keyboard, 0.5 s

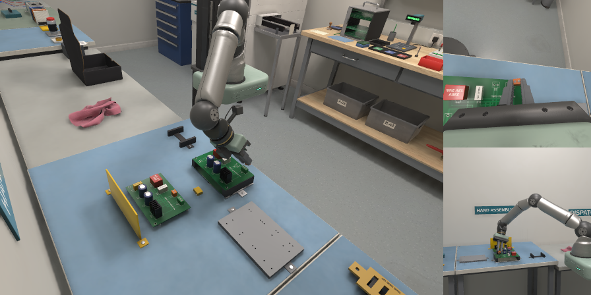R 114 543 682, 59 78 19, 65 -33 -68, 14. Base. Camera 1485, 4 59 81, 100 -7 0

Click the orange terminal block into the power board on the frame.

> a25 f24 w23 i15 e4 j7 x14
